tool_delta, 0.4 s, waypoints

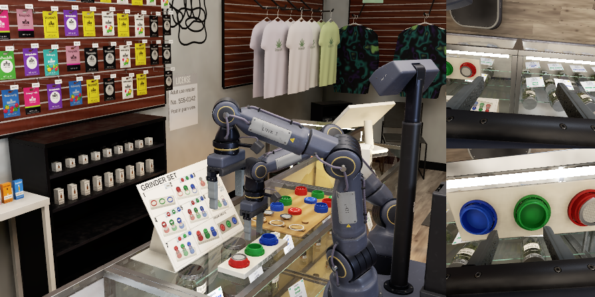R 101 669 1590, 0 100 0, -55 0 -84, 68. L 8 424 1240, 0 100 0, -55 0 -83, 110. Base. Camera 748, 0 23 97, 100 0 0

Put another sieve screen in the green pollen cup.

R479342500500500500500 L500500500
